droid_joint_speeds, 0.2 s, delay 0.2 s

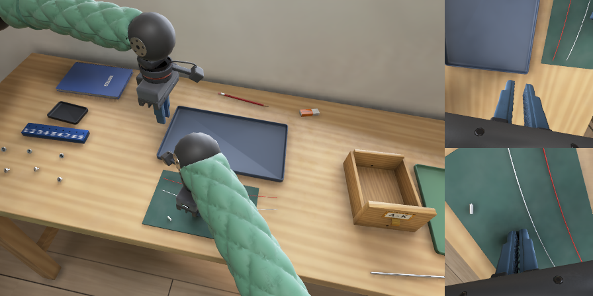R joints 91 19 -87 109 91 -92 -38, 638 115 16, 0 0 -100, 78 62 0, 4. L joints 112 63 -96 120 105 -97 12, 637 315 151, 0 0 -100, -70 -71 0, 14. Torso joints 448. Camera 498 -210 678, 33 55 -77, 89 -46 5

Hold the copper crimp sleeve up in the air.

[0.09, -0.01, 0.10, 0.02, 0.11, -0.07, 0.03, 0.95, 0.00, 0.00, 0.00, 0.00, 0.00, 0.00, 0.00, 0.87, 0.001]
